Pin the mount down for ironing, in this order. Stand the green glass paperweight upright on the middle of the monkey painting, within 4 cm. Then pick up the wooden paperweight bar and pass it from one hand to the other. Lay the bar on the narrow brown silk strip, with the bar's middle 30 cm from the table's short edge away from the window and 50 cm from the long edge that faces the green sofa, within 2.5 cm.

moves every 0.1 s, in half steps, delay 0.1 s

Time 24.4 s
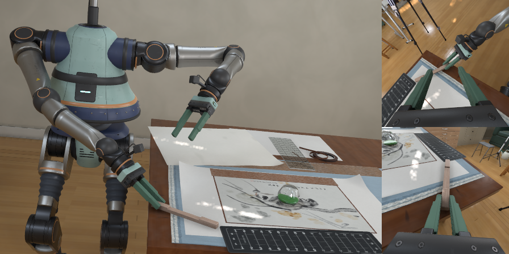C518 R501662559577552462456499410018e398611620 L511617584459568439429518568060e550568690

R495438506497490500500
R488430513494480500500
R482444519492470500500
R481460523489466500500 L500500500500500500497
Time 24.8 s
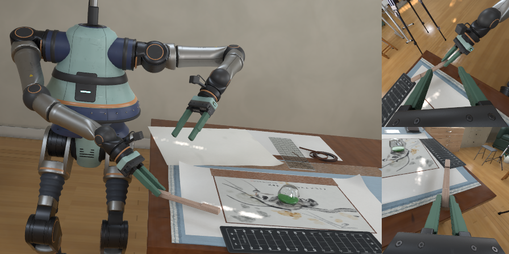C518 R500651561579551467463497407018e390607614 L511617584459568439429518568060e550568690

R481468523487464499500 L499500501499506499497
R478468523487464499500 L499498504500512497500
R478470523489464500500 L500494506498522496500
R478472523489464500500 L499492507496528496496
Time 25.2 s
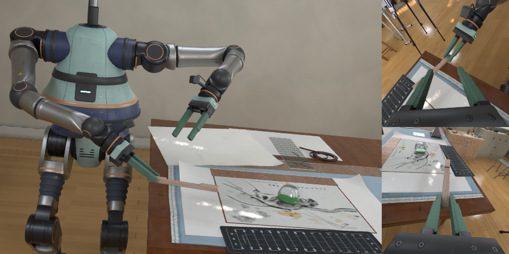C518 R495643565586549484488488401018e382607610 L511617585457568441432518571057e551569690

R478472523489464500500 L499492510496532496500
R477472522487466499500 L498490511496534496497
R478472520487468499500 L497490509496534496500
R481474520490470499500 L499492510496530496500
